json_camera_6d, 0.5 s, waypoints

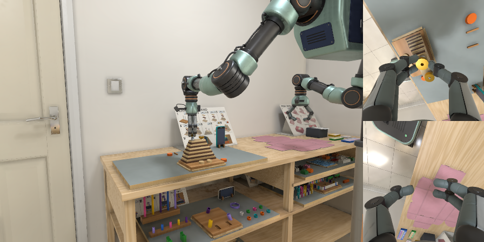R 686 0 1234, 2 99 10, -76 -5 64, 35, tips 0 -26 130, 12 26 131, -12 25 131. L 49 56 1018, 1 100 10, -6 -10 99, 18, tips 0 17 145, 12 -18 147, -12 -18 146. Base. Camera 326, -2 -99 -10
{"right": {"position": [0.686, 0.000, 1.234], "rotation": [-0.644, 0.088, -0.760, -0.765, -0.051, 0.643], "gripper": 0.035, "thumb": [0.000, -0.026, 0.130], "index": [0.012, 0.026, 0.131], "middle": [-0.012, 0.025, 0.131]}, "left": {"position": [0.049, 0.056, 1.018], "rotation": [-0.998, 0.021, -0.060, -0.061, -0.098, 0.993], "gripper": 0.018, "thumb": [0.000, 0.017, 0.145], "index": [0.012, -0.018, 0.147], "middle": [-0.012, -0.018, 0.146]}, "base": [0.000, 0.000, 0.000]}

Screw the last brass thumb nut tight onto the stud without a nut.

{"right": {"position": [0.686, -0.001, 1.234], "rotation": [-0.644, 0.087, -0.760, -0.765, -0.052, 0.642], "gripper": 0.035, "thumb": [0.000, -0.026, 0.130], "index": [0.012, 0.025, 0.131], "middle": [-0.012, 0.025, 0.131]}, "left": {"position": [0.049, 0.069, 1.019], "rotation": [-0.998, 0.021, -0.059, -0.061, -0.097, 0.993], "gripper": 0.003, "thumb": [0.000, 0.006, 0.141], "index": [0.012, -0.008, 0.143], "middle": [-0.012, -0.009, 0.144]}, "base": [0.000, 0.000, 0.000]}
